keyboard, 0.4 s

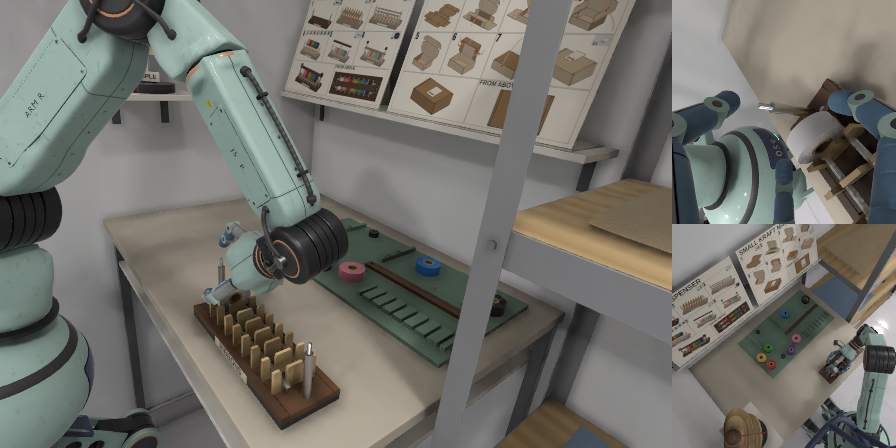R -148 348 613, -52 54 66, 33 84 -43, 85, tips 0 -50 147, 44 25 146, -44 25 147. Base. Camera 450, 3 37 93, 100 -8 0

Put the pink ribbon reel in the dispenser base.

> d69 r33 w66 k16 e4 l11 x25 thumb 0 10 -1 index -11 -6 -2 middle 11 -7 -2
